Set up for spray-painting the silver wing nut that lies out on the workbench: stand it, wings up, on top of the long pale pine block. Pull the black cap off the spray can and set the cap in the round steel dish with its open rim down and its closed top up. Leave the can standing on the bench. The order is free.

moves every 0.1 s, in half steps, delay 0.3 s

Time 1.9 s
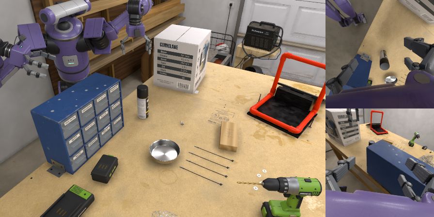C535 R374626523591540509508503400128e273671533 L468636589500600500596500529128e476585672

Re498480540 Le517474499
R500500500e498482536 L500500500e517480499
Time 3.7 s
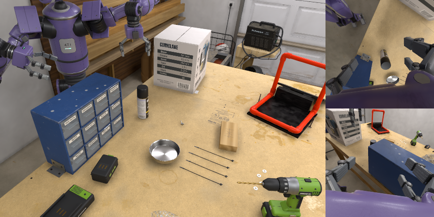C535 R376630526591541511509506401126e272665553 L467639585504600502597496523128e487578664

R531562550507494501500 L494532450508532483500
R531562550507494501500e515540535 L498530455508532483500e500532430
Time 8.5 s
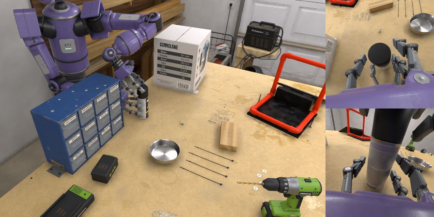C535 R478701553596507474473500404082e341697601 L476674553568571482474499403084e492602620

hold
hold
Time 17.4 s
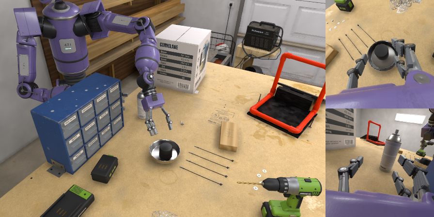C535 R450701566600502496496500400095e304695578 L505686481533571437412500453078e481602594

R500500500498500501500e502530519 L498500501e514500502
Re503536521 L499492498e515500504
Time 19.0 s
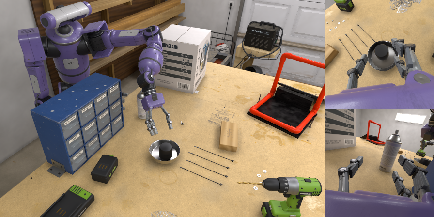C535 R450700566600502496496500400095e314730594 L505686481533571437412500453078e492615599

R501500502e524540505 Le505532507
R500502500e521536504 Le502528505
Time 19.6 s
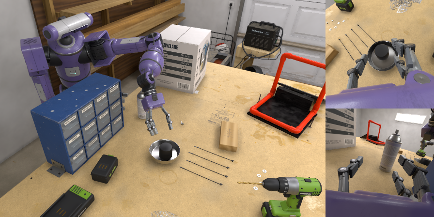C535 R450701566600502496496500400095e322744597 L506686481533571438412500453078e494625602

Le500504500
hold
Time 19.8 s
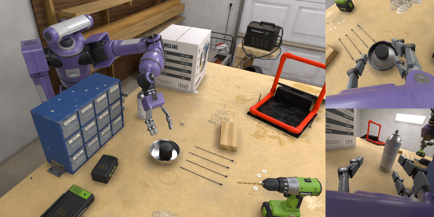C535 R450700566600502496496499400095e324746597 L505685481533570437412500453078e494627602

hold
hold
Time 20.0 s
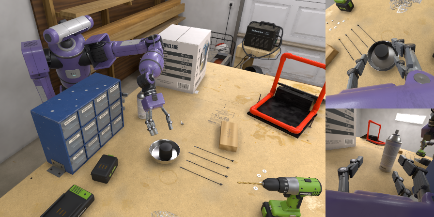C535 R450701566600502496496500400095e325747597 L506686481533571438412500453078e494628602

L506504499497500499460
L530510500489500496500
L561518499481500491500
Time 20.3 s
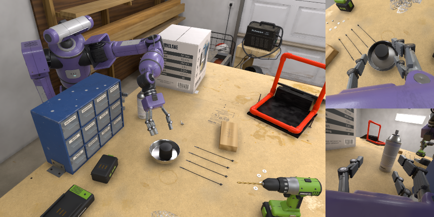C535 R450700566600502496496500400096e325748597 L505686481533571437412500453078e494628602

L587524503471502489500
L600528504467504488500
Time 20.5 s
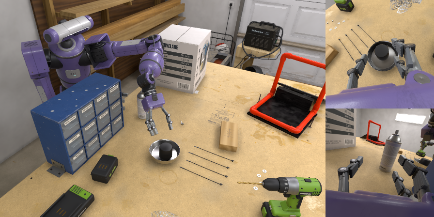C535 R450700566600502496496500400096e325748597 L506686481534570437412500453078e494629603

L604532509467506490500
L600534513473508492500
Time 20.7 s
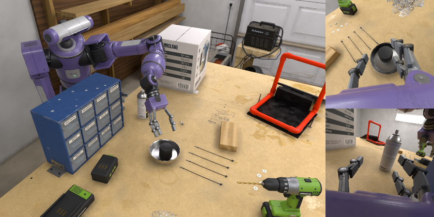C535 R450701566600502496496500400095e325748597 L512688481536564433412500453067e495630605

L587532519479510496500
L574526520484510498500
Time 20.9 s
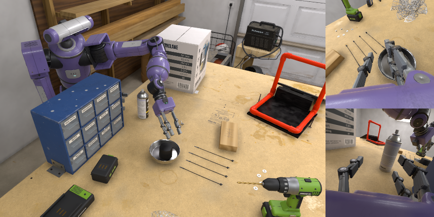C535 R450701566600502496496500400096e325748597 L523691481538554425411498454037e497634609

L571526523488512499500
L575532537496518502500
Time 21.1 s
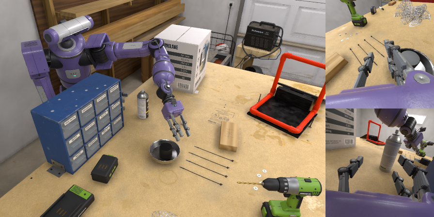C535 R450701566600502496496500400095e325748597 L534694482537545418410495457038e498638611

L577534551506522504500e503526503
Re498500501 L556522554518522505500e499498494
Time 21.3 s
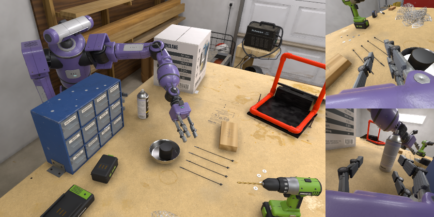C535 R450701566600502496496500400095e325748597 L542697484533539414408493461038e499642613

L528516553527520506500e495478489
L505502550532514503500
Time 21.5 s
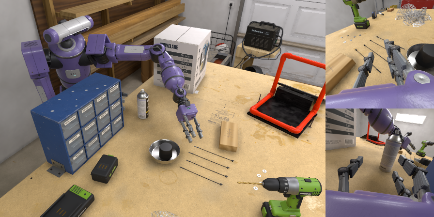C535 R450701566600502496496500400095e325748597 L550701488528538412406492467038e500647614

L490504548538510501500
L482496543539504498500
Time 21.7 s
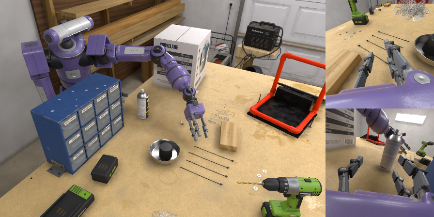C535 R450700566600502496496499400095e325748597 L558704495517546413403492477038e499646613

L476496539539502498500
L470492535538498497500
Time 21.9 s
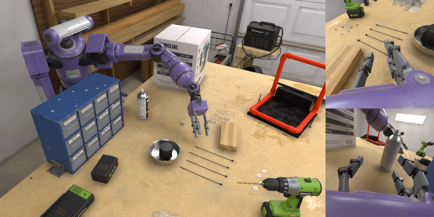C535 R450701566600502496496500400095e325748597 L558705500513554417402493480038e499644613

L468492532536494493500
L464492527535494491500
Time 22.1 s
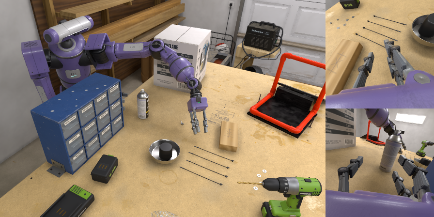C535 R450701566600502496496500400095e325748597 L555704506512568428402497482038e498636614

L463494525535492491500
L464494522535488491500
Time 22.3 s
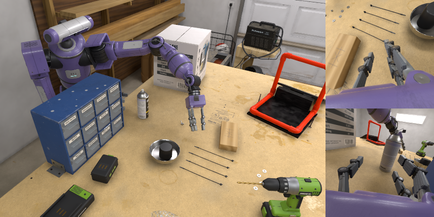C535 R450701566600502496496500400095e325748597 L553704509513575436402500481038e498634615

L462494519535488489500
L462496517534488487500
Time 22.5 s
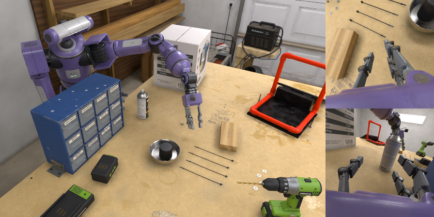C535 R450701566600502496496500400096e325748597 L550703513517583447403507479038e497631616

L462500517531486486500
L463502514531484486500e486478458
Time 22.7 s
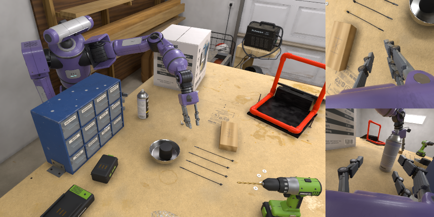C535 R450701566600502496496500400095e325748597 L546702516523588459404513475038e497629615

L464502513530484484500e487486451
L466504513528484485500e488494453
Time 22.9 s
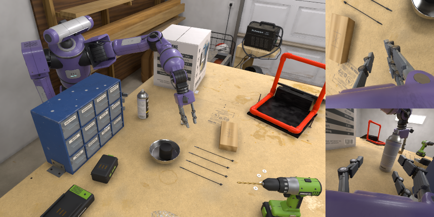C535 R450701566600502496496500400095e325748597 L543702518529592472406521473038e496627612

L467510514528482485500e485498446
L470510511528482483500
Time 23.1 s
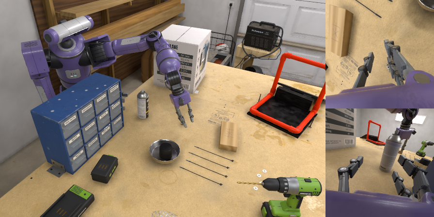C535 R450701566600502496496500400095e325748597 L539702520535592484409530470038e495625608

L472510510526482484500
L478508510522486486500
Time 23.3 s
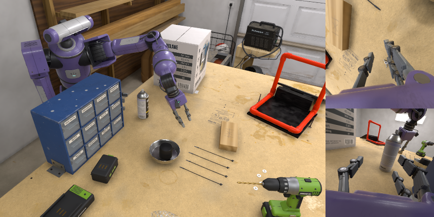C535 R450701566600502496496500400095e325747597 L536703522541591497413538468038e493624604

L485506506516490491500
L493504503509494496500
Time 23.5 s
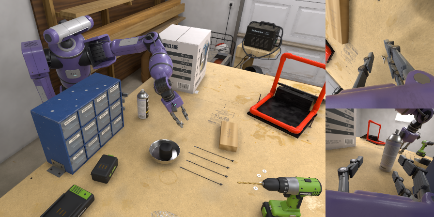C535 R450701566600502496496500400095e325748597 L533703523547588509419547466038e491624597

L496502502
hold
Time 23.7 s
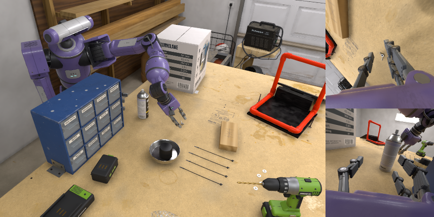C535 R450701566600502496496500400095e325748597 L531704524551584519423555466038e489624591

hold
L501502502498500501488
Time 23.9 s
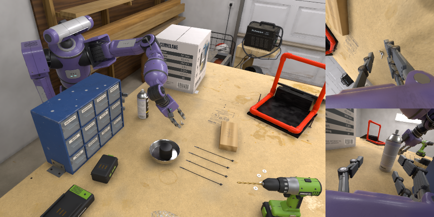C535 R450701566600502496496500400095e325748597 L530705525552582524425557466038e488624589

L505514515498498501500
L509528531500496500500
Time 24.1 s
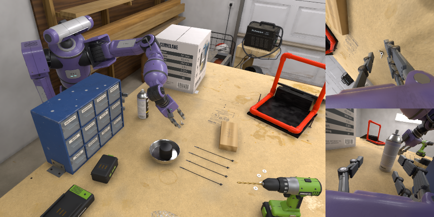C535 R450701566600502496496500400096e325748597 L529705525552582524425557466038e488624588

L511532535500496500500e518522525
L510528528500496500500
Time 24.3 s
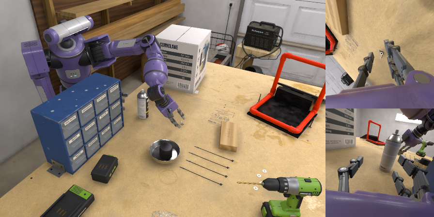C535 R450701566600502496496500400095e325748597 L529705525552582524425557466038e488624589

L510524522
L507518512
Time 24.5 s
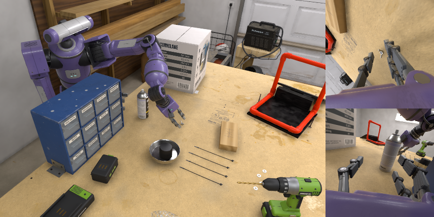C535 R450701566600502496496500400096e325748597 L530708528551582525426557465038e489625591

L508516509
L508516508
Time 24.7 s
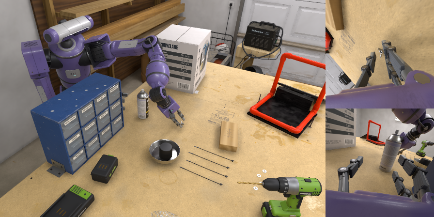C535 R450701566600502496496500400095e325748597 L532711532551582525426557464026e491628593

L506510504
L503506503
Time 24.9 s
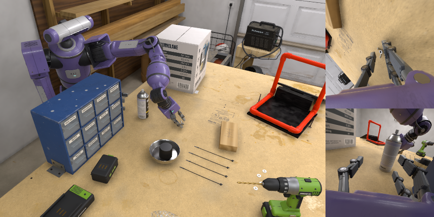C535 R450701566600502496496500400096e325748597 L532713533551582526427557463026e492628594

hold
hold
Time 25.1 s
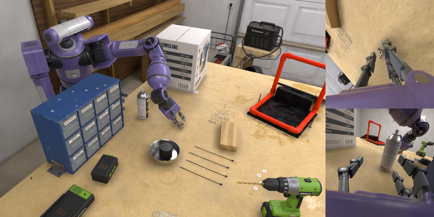C535 R450701566600502496496500400095e325748597 L533714534551582525427557463025e492629594

L502504499499500498486
L501504497
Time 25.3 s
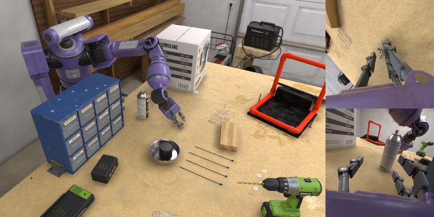C535 R450701566600502496496500400095e325748597 L533714534551582525426557463025e492629594

L504506498500500500500
L506508499
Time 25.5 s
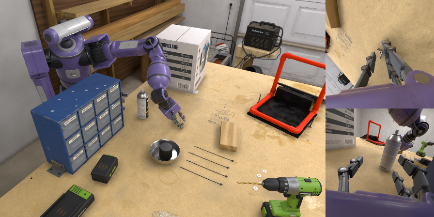C535 R450701566600502496496500400096e325748597 L533714534551582525426557463025e492629595

L506510499
hold
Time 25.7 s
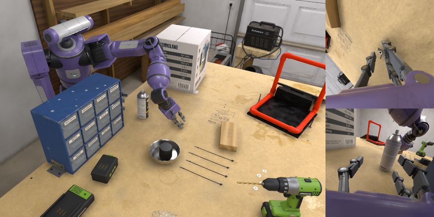C535 R450701566600502496496500400095e325748597 L533714534551582525427557463025e492629594

hold
L500500500500500500489
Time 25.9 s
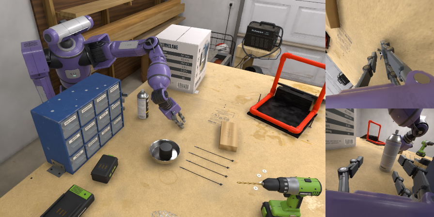C535 R450701566600502496496500400095e325748597 L534715534551582525427557463012e492629594

hold
hold
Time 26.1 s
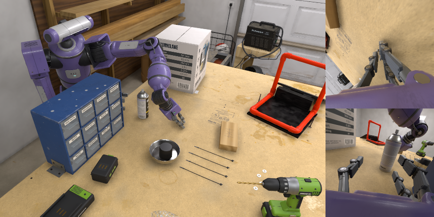C535 R450701566600502496496500400096e325748597 L534716534551582525427557463011e492630594

hold
L498498501
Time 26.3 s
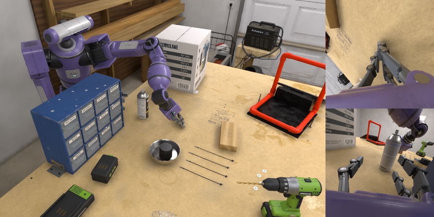C535 R450701566600502496496500400095e325748597 L534716534551582525427557463003e492630594

L498488501
L500478500
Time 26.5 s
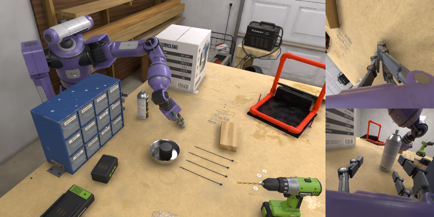C535 R450701566600502496496500400095e325748597 L534716534551582525427557463002e492630594

L500472500
L500472500
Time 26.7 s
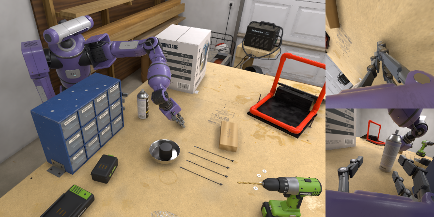C535 R450701566600502496496500400096e325748597 L534715534551582525427557463002e492630594

L500482500
hold
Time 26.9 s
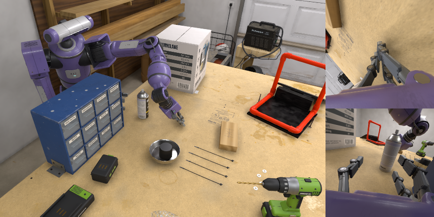C535 R450701566600502496496500400096e325748597 L534713534551582525427557463002e492629595

L502500499
hold
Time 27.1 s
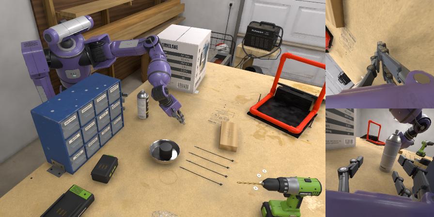C535 R450701566600502496496500400096e325748597 L534710534551582525427557463002e492628596

L504498498
L518486490499506498500
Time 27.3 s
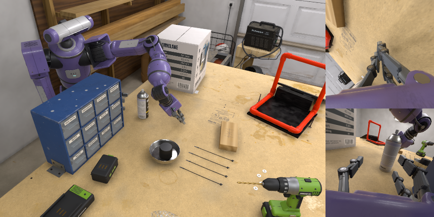C535 R450701566600502496496500400095e325748597 L534709534551582525427557463002e492628596

L539474479498514496500
L564478467500524496500
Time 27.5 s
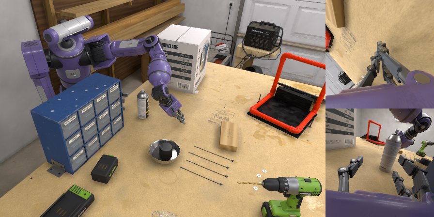C535 R450701566600502496496500400095e325748597 L534709534551582525427557463002e492628596

L584488459499530494500
L591496453499534494500
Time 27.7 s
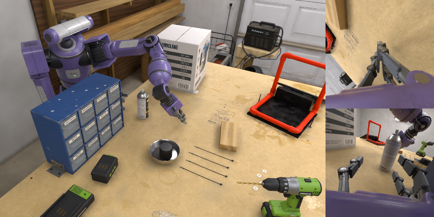C535 R450701566600502496496500400096e325748597 L537707532552582524426557465002e492628596

L591496453499536492500e496512480
L589494459499536492500
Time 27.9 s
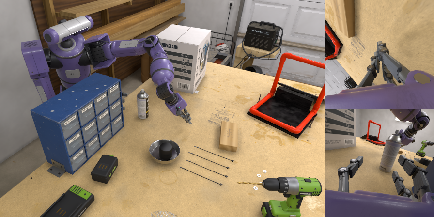C535 R450701566600502496496500400095e325748597 L545705528555581519424558473002e492628595

L582492462499538492500
L577492466499536492500
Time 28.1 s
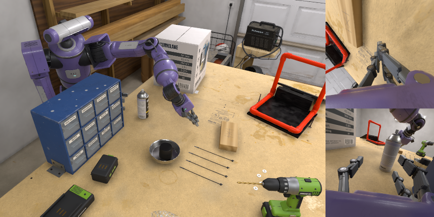C535 R450701566600502496496500400095e325748597 L555705523559580512422560482002e492630593

L571492469497536493500
L564494472499536492500
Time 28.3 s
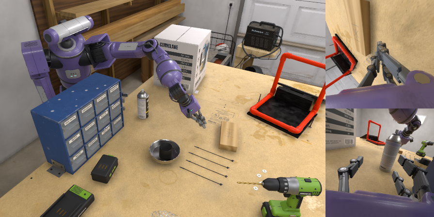C535 R450701566600502496496500400096e325748597 L564704519562579503422562493002e491631590

L558494477499536492500
L548496481499536494500
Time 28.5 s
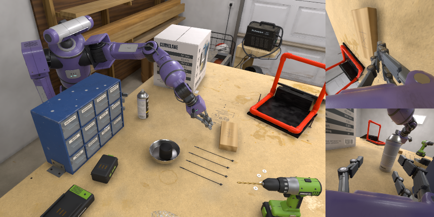C535 R450701566600502496496500400095e325748597 L572703515564577495423564503002e491634589

L544496485499536494500
L539496489499536494500
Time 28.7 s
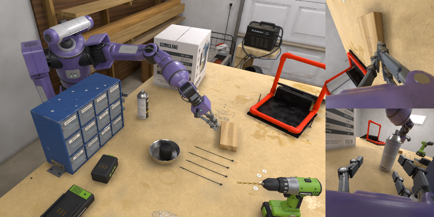C535 R450701566600502496496500400095e325748597 L579703513564575486426566513002e491637588

L532496493498534495500
L524496496498528495500
